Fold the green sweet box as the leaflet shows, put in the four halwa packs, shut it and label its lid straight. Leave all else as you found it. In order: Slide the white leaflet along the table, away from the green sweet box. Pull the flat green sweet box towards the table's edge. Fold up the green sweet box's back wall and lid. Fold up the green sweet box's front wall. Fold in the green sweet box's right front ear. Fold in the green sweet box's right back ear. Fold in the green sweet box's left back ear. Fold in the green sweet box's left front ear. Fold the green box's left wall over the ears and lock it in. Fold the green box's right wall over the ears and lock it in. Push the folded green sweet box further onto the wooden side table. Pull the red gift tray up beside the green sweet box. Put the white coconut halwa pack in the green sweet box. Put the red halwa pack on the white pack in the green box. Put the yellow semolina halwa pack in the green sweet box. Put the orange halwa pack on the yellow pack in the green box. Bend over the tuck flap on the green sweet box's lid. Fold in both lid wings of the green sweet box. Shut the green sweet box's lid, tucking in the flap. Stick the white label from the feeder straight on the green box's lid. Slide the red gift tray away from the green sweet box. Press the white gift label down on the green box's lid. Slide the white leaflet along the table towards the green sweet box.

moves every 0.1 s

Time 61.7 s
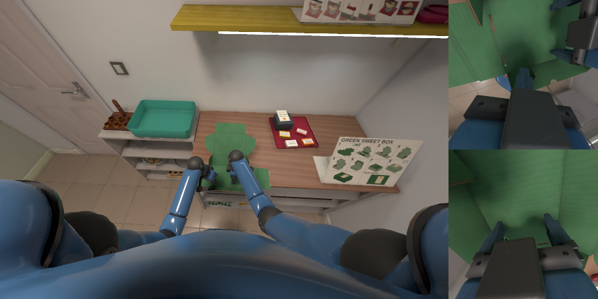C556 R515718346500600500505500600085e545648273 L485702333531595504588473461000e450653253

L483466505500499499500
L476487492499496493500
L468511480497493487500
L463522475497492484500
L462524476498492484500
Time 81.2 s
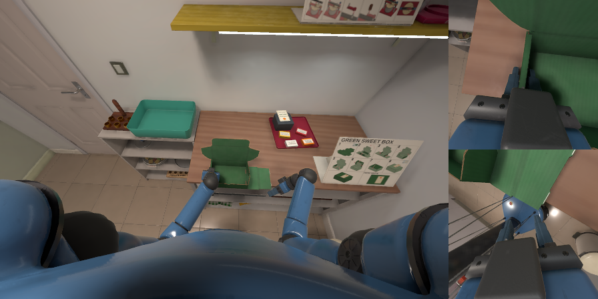C556 R569711319451587496575545548045e560653252 L479714352490579561599516495020e448653247

R503514488495515508500
R503516492495515508500
R503517497496515508500
R503517501497515509500
R503519503497514509500 L499507502
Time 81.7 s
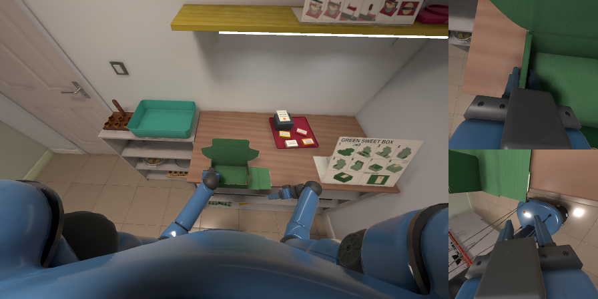C556 R570720316437577506576561522045e561653250 L479714352490579560599516495020e448653247

R503519504497514509500
R503519504497515510500 L499507502503499501500
R504519504497515510500
R503518504497513508500
R502511504498508505500
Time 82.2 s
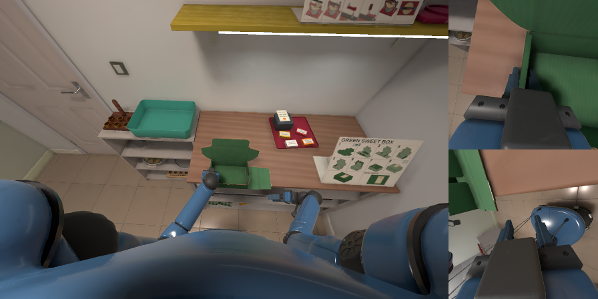C556 R571730317428566520567574499045e566652254 L479714352490579560599516495020e448653247

hold
hold
hold
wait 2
R500501502
R500502502
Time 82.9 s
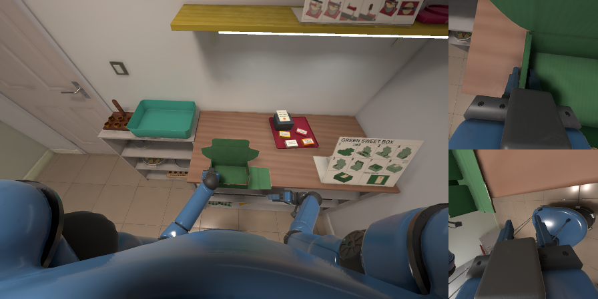C556 R571730317427566520567574498045e566652255 L479714352490579561599516495020e448653247

hold
hold
hold
R502501516
R504500530
R503499526
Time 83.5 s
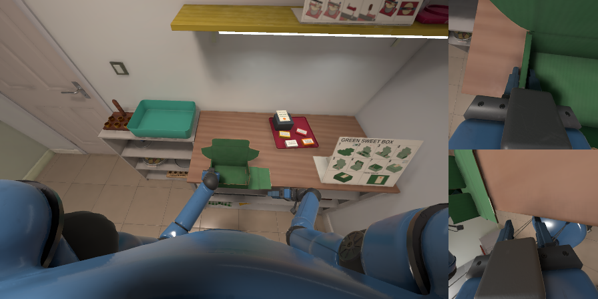C556 R572730324427566520567574498045e570651260 L479714352490579561599516495020e448653247

R502497514 L499507502502499501500
R500485505
R498471502
R495467502500500499500
R493468503499500498500
